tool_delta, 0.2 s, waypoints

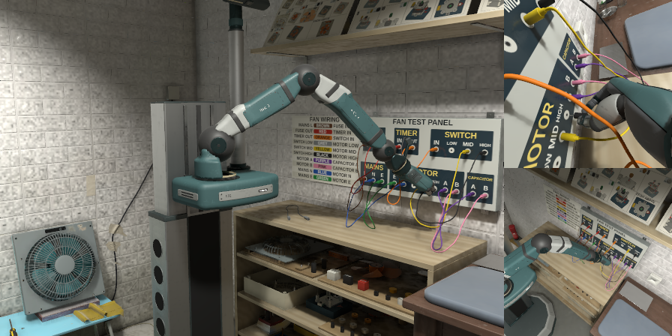R 611 294 1556, 52 49 70, 51 48 -71, 0, tips 15 36 125, 16 57 126, 6 45 64. Base. Camera 457, 0 14 99, 100 1 0

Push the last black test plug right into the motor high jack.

R504499499499491498499t502509497i501492498m500500500 B500500500
